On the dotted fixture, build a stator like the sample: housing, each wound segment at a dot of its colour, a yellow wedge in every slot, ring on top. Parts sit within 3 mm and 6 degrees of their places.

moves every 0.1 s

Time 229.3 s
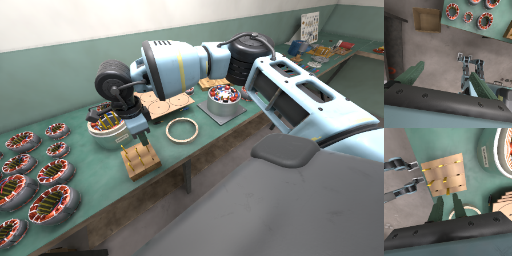C547 R461591316501600500443500582023e535532335 L392512198500600499580500560110e415493133 E464548

R500502501
hold
hold
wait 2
R500505499
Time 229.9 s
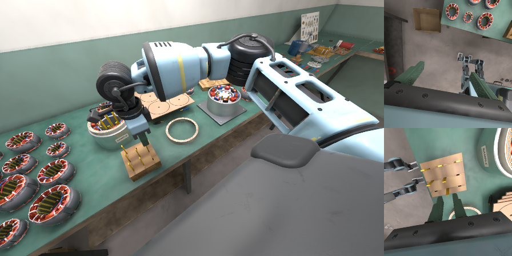C547 R461591316500600500443500582023e535532335 L392512198500600500580500560110e415493133 E464548

R500510499
R500510500
R500508500
R500507500
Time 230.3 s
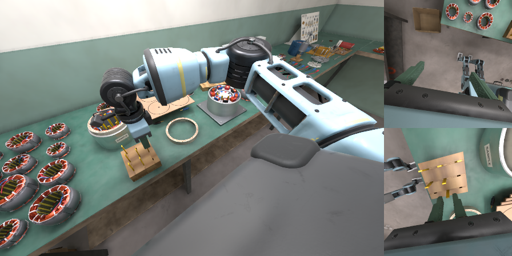C547 R461595316500600500443500582023e535534336 L392512198500600500580500560110e415493133 E464548

R500506500500500500484
R500504500
hold
hold
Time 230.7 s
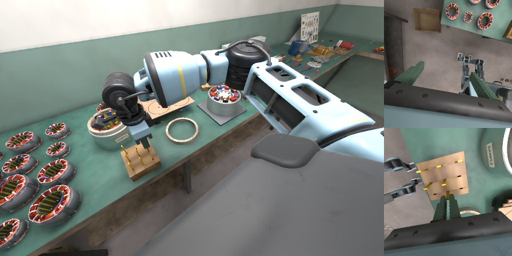C547 R461597316500600500443500582008e535535336 L392512198500600500580500560110e415493133 E464548

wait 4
R500499500
R500492500
R500482500
R500471500
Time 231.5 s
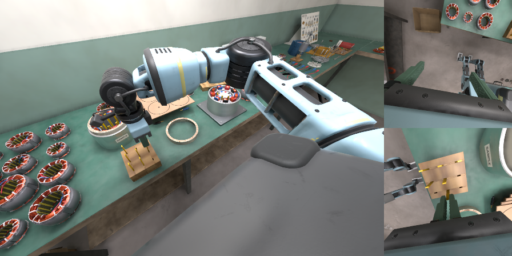C547 R461593316501600500443500582008e535533336 L392512198500600500580500560110e415493133 E464548

R499463500
R499454500e502476496
R502449502500501500500e504472495
R517458513500506500500
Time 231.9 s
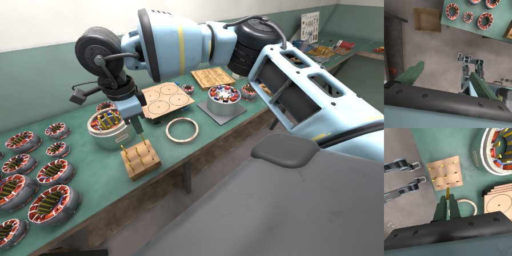C547 R461574316500600500444500583008e536523334 L392512198500600500580500560110e415493133 E464548

R534472526500512500500
R544487534500516500500
R547496536500518500500
R548500537500519499500e549502504
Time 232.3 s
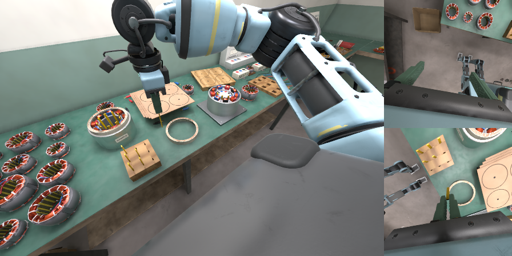C547 R479566330500600500464500593008e554521337 L392512198500600500580500560110e415493133 E464548

R548500537500518499500
R548500537500518500500
R548500537500518500500
R548501537500518499500
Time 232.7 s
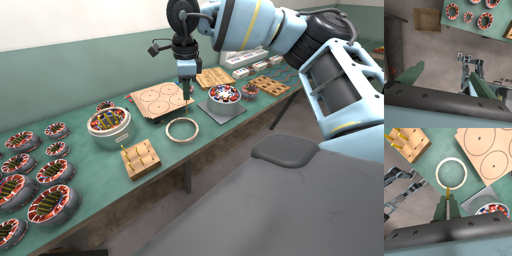C547 R500566346500600500491500600008e575524337 L392512198500600500580500560110e415492133 E464548

R548500537500518499500e536506493
R548500537500518500500e534503491
R548500537501518500500
R548501537500519499500
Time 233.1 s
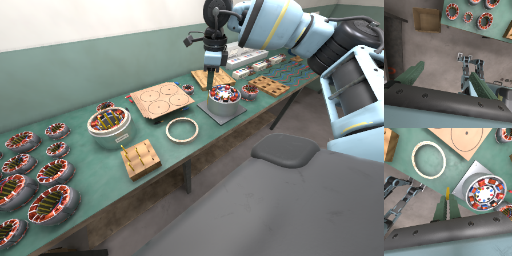C547 R521566362500600500519500598008e590527333 L392512198500600500580500560110e415493133 E464548

R547500537500519500500
R547500536501518500500
R545500535501517499500
R538501529500514499500
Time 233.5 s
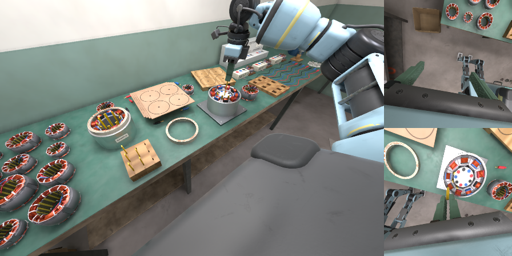C547 R542566378500600500545500589008e598530330 L392512198500600500580500560110e415493133 E464548

R529503523500511500500
R520506516500508500500
R513509510501505499500
R506512504e503501499
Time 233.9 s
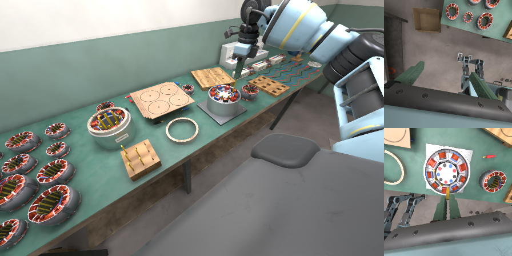C547 R551568386500600500557500582008e600531330 L392512198500600500580500560110e415492133 E464548

R501513501e503500498
R499510500
R500506500
hold
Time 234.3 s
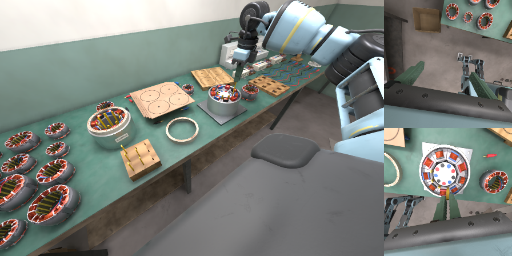C547 R552572386501600500557500582008e601531329 L392511198500600500580500560110e415492133 E464548

hold
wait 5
R499501500500500501500
R499504500499500501500
R499505500
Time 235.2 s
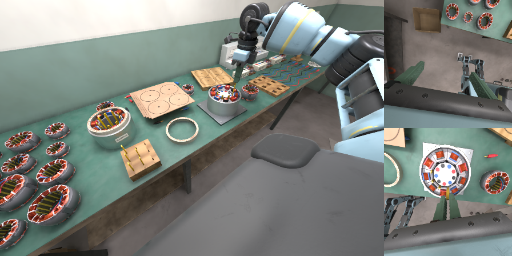C547 R552573386500600500557501582008e601532329 L392511198500600500580500560110e415492133 E464548

R500504500
R500503500
R501503499
R501504499
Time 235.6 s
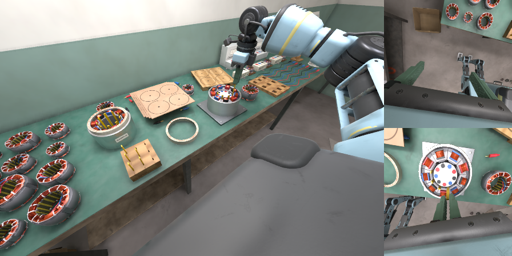C547 R552575386500600499557501582008e602532329 L392511198500600500580500560110e415492133 E464548

R501505500
R500505500
R500503500
hold
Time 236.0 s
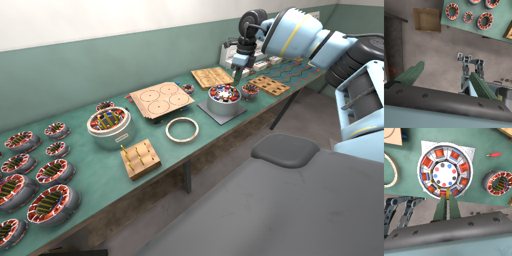C547 R552577386500600499557501582008e602533329 L392511198500600500580500560110e415492133 E464548

hold
R500507500
R500515500
R500520500
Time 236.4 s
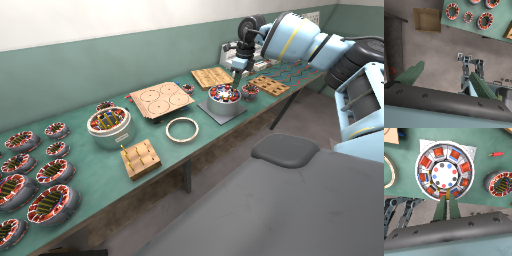C547 R552581386500600499557501582008e602534329 L392511198500600500580500560110e415492133 E464548

R500521500
R500518500
R500513500
R500509500
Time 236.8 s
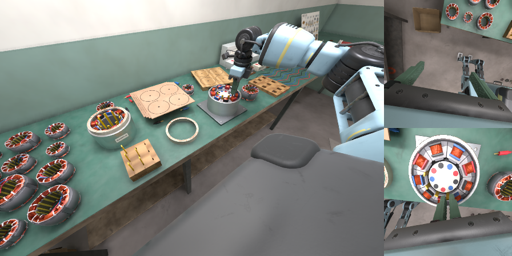C547 R552588386500600499557501582008e603536329 L392511198500600500580500560110e415492133 E464548

R500507500500500500509
R500504500
hold
R500500500
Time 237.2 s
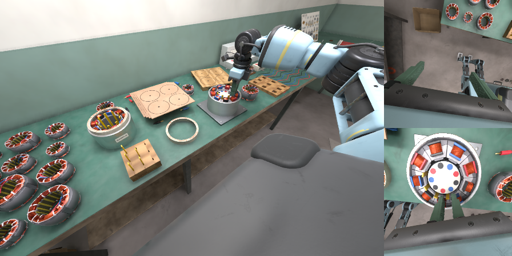C547 R552590386500600499557501582017e603537329 L392511198500600500580500560110e415492133 E464548

hold
hold
hold
R500492500
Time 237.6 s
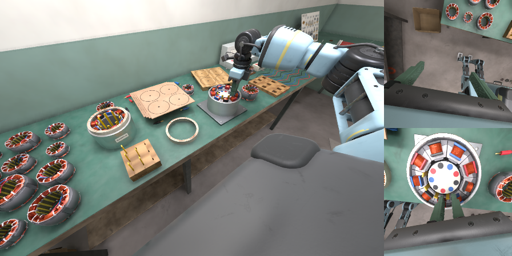C547 R552589386500600499557501582017e603537329 L392511198500600500580500560110e415492133 E464548

R499483499500499500506
R493475493500497500500
R484473486500494500500
R470482475500489500500
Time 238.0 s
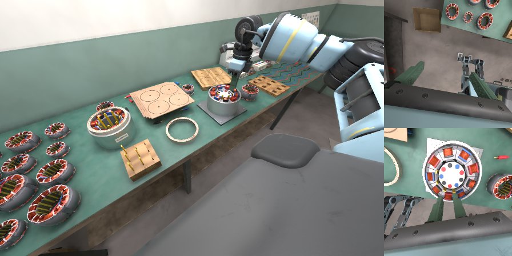C547 R547579382500600500551501586023e602534329 L392511198500600500580500560110e415492133 E464548

R460495465500486500500e493494503
R456501460500484500500e491493504
R455502460500483500500
R455504460500483500500
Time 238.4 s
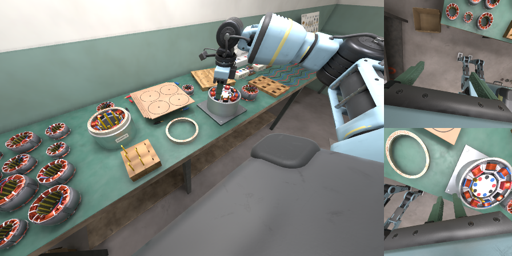C547 R528580364500600500528500596023e598532331 L392512198500600499580501560110e415493133 E464548

R455504460499484501500
R455503460499484501500
R455502460500483500500e469492510
R455503460500483500500e466490509
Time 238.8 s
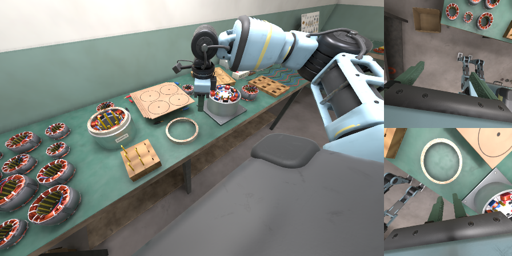C547 R508581347500600500503500600023e586531336 L392512198500600499580501560110e415492133 E464548

R456502460500484500500
R456502460500484500500
R455502460499483501500
R455504460499483500500
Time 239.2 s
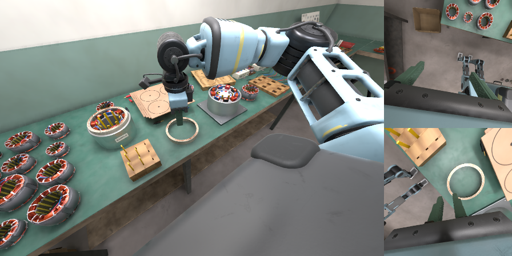C547 R488582329500600500478500597023e567528339 L392511198500600500580501560110e415492133 E464548

R456503461500484500500e449495499
R456503461500484501500e449493495
R457503461500484501500e449497492
R461504464500485500500
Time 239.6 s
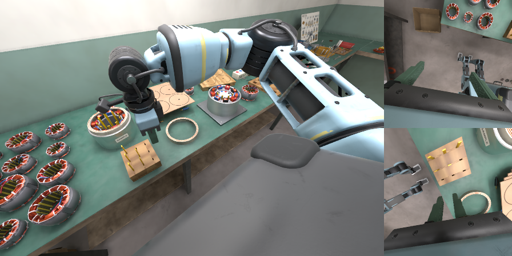C547 R469583312500600500454500589023e545526337 L392512198500600499580501560110e415492133 E464548

R467504470500488500500
R476505479500491501500
R483509486500494501500
R491513492499496500500
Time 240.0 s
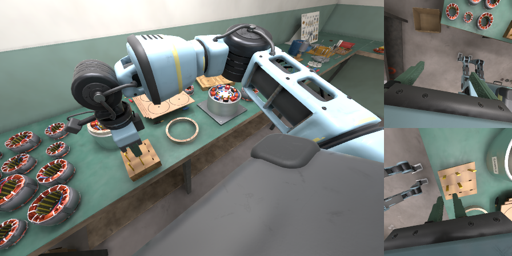C547 R460586303500600500444500583023e531528333 L392511198500600500580501560110e415492133 E464548

R497515497
R500511500
R501506500
hold
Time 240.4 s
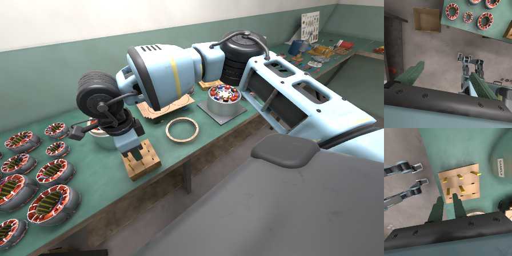C547 R459590303501600500443501582023e529530333 L392511198500600500580500560110e415492133 E464548

hold
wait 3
R500505500
R499510501
R499510501
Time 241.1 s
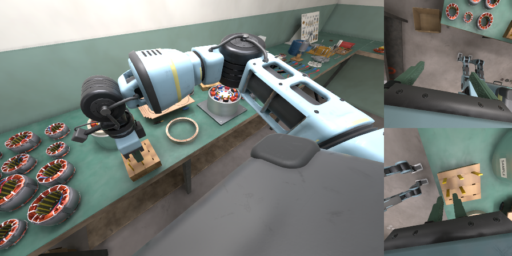C547 R459593303501600500443501582023e529532333 L392511198500600500580500560110e415492133 E464548

R500508500
R500507499
R500506500501500500484
R500504500
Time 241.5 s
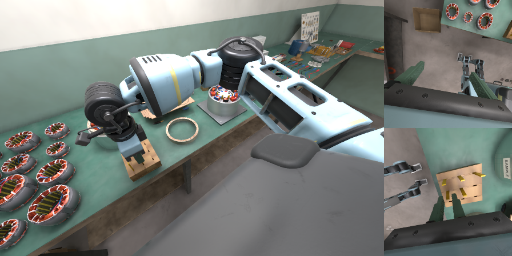C547 R459596303500600500443500582012e529533333 L392511198500600500580500560110e415492133 E464548

hold
hold
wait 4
R500499500
R500491500
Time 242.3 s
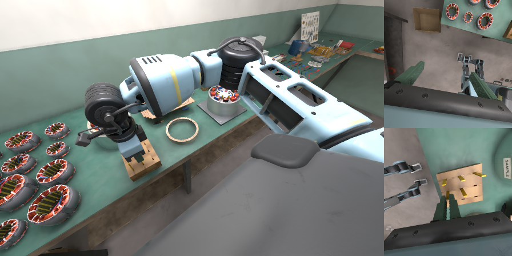C547 R459596303500600500443500582008e529533333 L392511198500600500580500560110e415492133 E464548

R500481500
R500471501e503484499
R500463500e503478497
R500453500e504474496
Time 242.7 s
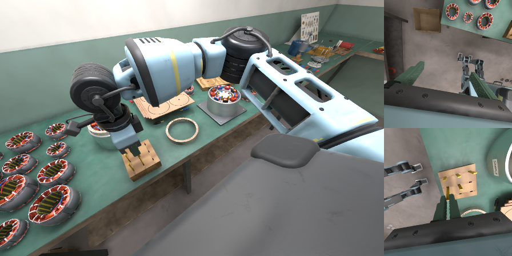C547 R459584303500600501443500582008e530527333 L392512198500600500580501560110e415493133 E464548

R503449502499501500500e506475496
R516458516499503500500
R531474531500505500500
R541488539500506500500
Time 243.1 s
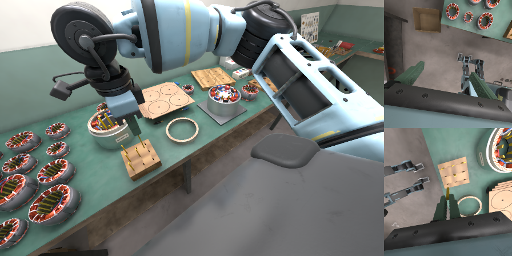C547 R466567310500600500447500585008e539519334 L392512198500600500580500560110e415493133 E464548

R544497542500506500500
R544500543500507500500e551505508
R544500542500507499500e550504504
R545500542500507499500
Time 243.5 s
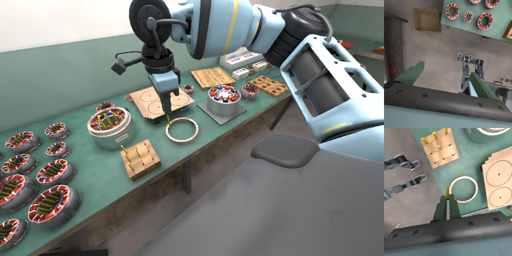C547 R486566328500600500456500590008e561522338 L392512198500600500580500560110e415493133 E464548

R544501542500507500500
R544500543500507500500
R545500543501507499500
R544500542501506499500e534506493
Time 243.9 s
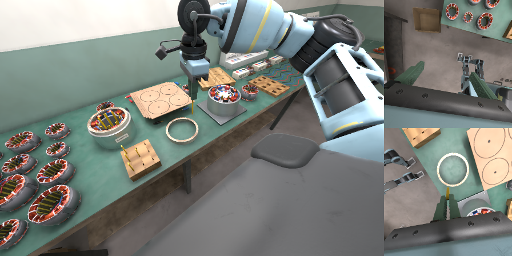C547 R505566347500600500466500594008e580526336 L392512198500600500580500560110e415493133 E464548

R544500542500506500500e531505492
R545500543500507500500e527505492
R544500542501507499500
R544500542501507499500
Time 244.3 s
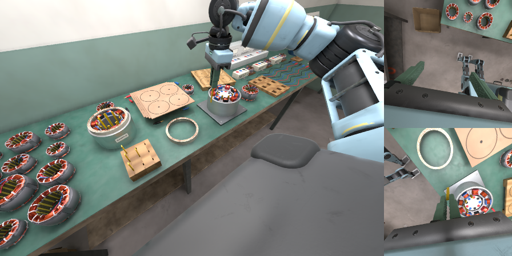C547 R525566366500600500475500597008e592528333 L392512198500600500580500560110e415492133 E464548

R544500542500507500500
R544500542500507500500
R542501540501506500500
R535501534501505499500
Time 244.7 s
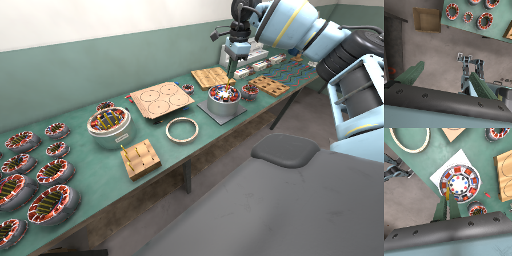C547 R544566384500600499485501599008e597531331 L392512198500600500580500560110e415492133 E464548

R527502527501505499500e499498500
R518505519e499498500
R511508512501502500500
R505512505
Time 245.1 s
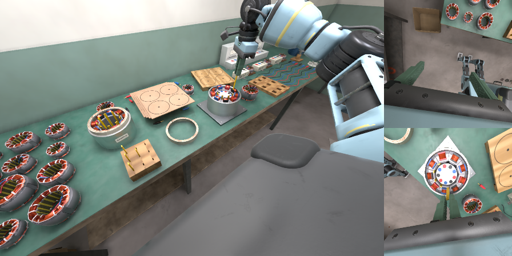C547 R553568393500600500490500600008e596531332 L392512198500600500580500560110e415492133 E464548

R502514501
R500511500
R499506500
hold
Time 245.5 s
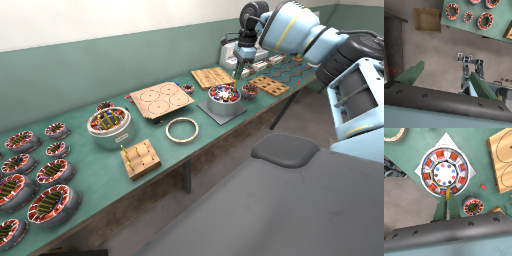C547 R553573393500600500491500600008e597532331 L392512198500600500580500560110e415492133 E464548

hold
R500500500
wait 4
R500501500
R499503500
R499505500
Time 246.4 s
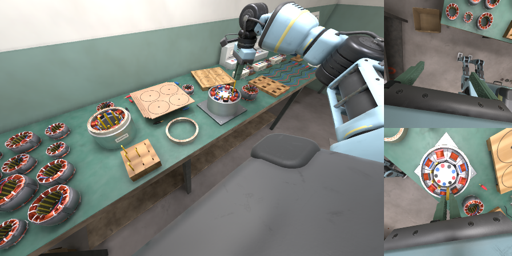C547 R553574393500600500491500600008e597533331 L392512198500600500580500560110e415492133 E464548

R500504501
R501503501
R501504500
R501505500
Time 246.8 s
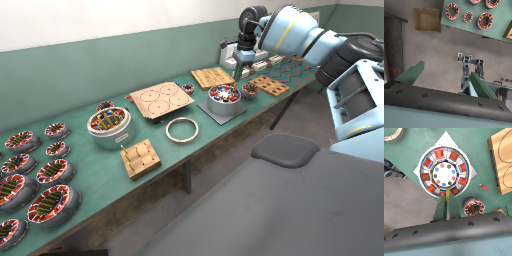C547 R554575393500600500491500600008e598533331 L392512198500600500580500560110e415492133 E464548

R501506500
R500505500
hold
hold
